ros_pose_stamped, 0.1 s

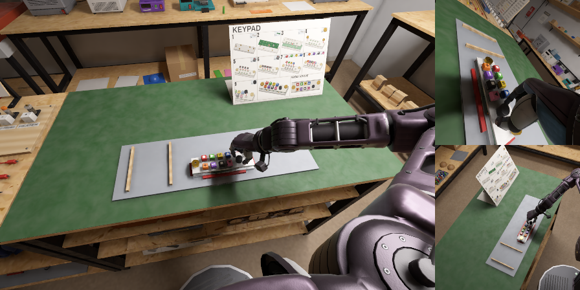R 408 -234 53, 4 2 -100, 90 44 5, 16, tips 13 19 105, 13 58 106, 5 38 56, -8 34 50, -18 34 45. Base. Head -24 52. Camera 119 -33 554, 57 -25 -78, -40 -92 0
pose: {position: {x: 0.4080, y: -0.2338, z: 0.0527}, orientation: {x: 0.530, y: 0.848, z: 0.021, w: 0.012}}
gripper: {position: 0.0161}
thumb: {thumb_x: 0.0130, thumb_y: 0.0189, thumb_z: 0.1047}
index: {index_x: 0.0129, index_y: 0.0577, index_z: 0.1056}
middle: {middle_x: 0.0052, middle_y: 0.0375, middle_z: 0.0561}
ring: {ring_x: -0.0081, ring_y: 0.0344, ring_z: 0.0500}
little: {little_x: -0.0180, little_y: 0.0341, little_z: 0.0450}
base: {forward: 0.0000, left: 0.0000, turn_left: 0.000}
head: {pan: -0.412, tilt: 0.900}

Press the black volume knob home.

gripper: {position: 0.0153}
thumb: {thumb_x: 0.0131, thumb_y: 0.0192, thumb_z: 0.1047}
index: {index_x: 0.0128, index_y: 0.0579, index_z: 0.1055}
middle: {middle_x: 0.0052, middle_y: 0.0365, middle_z: 0.0588}
ring: {ring_x: -0.0081, ring_y: 0.0334, ring_z: 0.0540}
little: {little_x: -0.0180, little_y: 0.0340, little_z: 0.0459}
head: {pan: -0.410, tilt: 0.901}
